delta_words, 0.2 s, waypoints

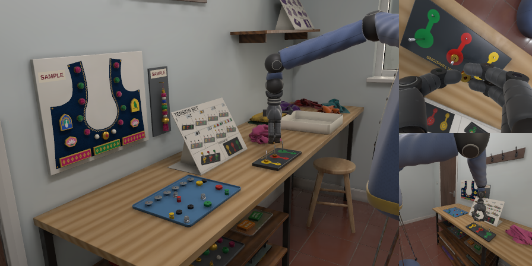R 325 483 1572, 0 100 0, -13 0 -99, 7, tips 0 -18 159, 15 6 159, -15 17 161. Camera 581, -1 26 96, 100 4 0

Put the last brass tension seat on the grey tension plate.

R right 31 down 1 away 40 cw 14 close 7t500503499i500500500m500496498
